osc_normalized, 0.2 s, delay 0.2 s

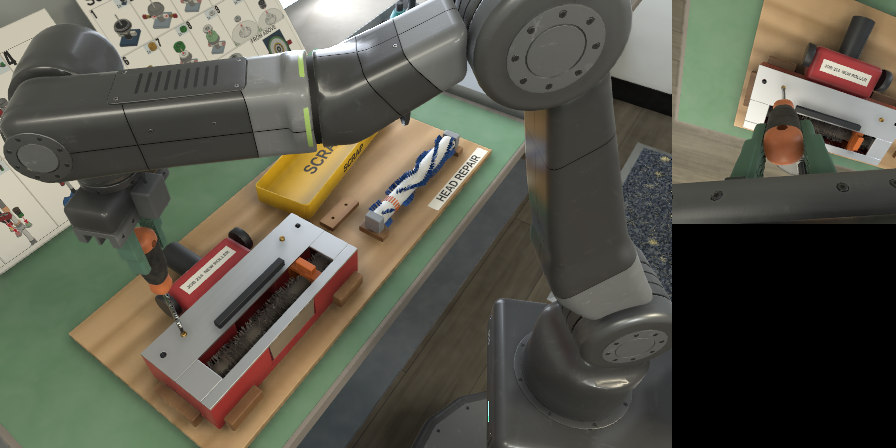R 610 84 1124, 0 0 -100, -4 -100 0, 31. Base. Camera 306 434 1600, 15 -66 -74, -98 -19 -3

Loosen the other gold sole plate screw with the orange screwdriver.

[0.000, 0.002, 0.001, 0.000, 0.000, -0.697, 0.61, 0.000, 0.000, 0.000]
